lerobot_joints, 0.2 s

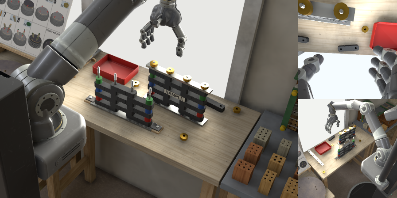R joints 16 53 32 69 -50 78 -99, 739 25 1026, -1 0 -100, -7 100 0, 114, tips 0 -70 176, 30 68 179, 0 68 178, -30 68 178. Torso joints 847. Base. Camera -554 -716 1975, 66 40 -63, 56 -83 6
{"j1.pos": 15.6, "j2.pos": 53.2, "j3.pos": 31.9, "j4.pos": 69.2, "j5.pos": -49.5, "j6.pos": 77.5, "j7.pos": -98.8, "grip.pos": 75, "thumb_x.pos": 0.0, "thumb_y.pos": -69.7, "thumb_z.pos": 176.4, "index_x.pos": 30.3, "index_y.pos": 68.2, "index_z.pos": 178.5, "middle_x.pos": 0.0, "middle_y.pos": 68.1, "middle_z.pos": 178.2, "ring_x.pos": -30.3, "ring_y.pos": 68.0, "ring_z.pos": 178.3, "t1.pos": 846.9, "forward.pos": 0.0, "left.pos": 0.0, "turn_left.pos": 0.0}

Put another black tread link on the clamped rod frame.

{"j1.pos": 13.8, "j2.pos": 58.5, "j3.pos": 31.4, "j4.pos": 65.4, "j5.pos": -50.9, "j6.pos": 75.3, "j7.pos": -102.7, "grip.pos": 76, "thumb_x.pos": 0.0, "thumb_y.pos": -70.1, "thumb_z.pos": 176.3, "index_x.pos": 30.3, "index_y.pos": 68.5, "index_z.pos": 178.5, "middle_x.pos": 0.0, "middle_y.pos": 68.5, "middle_z.pos": 178.2, "ring_x.pos": -30.3, "ring_y.pos": 68.4, "ring_z.pos": 178.2, "t1.pos": 846.9, "forward.pos": 0.0, "left.pos": 0.0, "turn_left.pos": 0.0}
